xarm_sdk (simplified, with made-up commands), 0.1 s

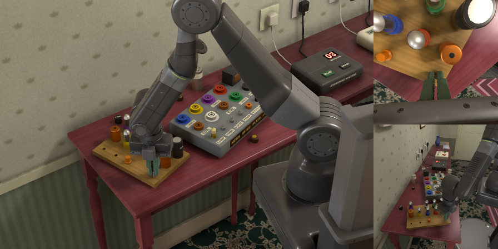R 297 371 837, 0 0 -100, -42 -91 0, 5. Camera -954 607 2025, 75 -20 -63, -28 -96 -3
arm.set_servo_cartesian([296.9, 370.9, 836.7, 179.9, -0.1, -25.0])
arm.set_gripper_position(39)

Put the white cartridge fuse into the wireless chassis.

arm.set_servo_cartesian([297.5, 370.8, 837.0, 180.0, -0.1, -25.0])
arm.set_gripper_position(0)
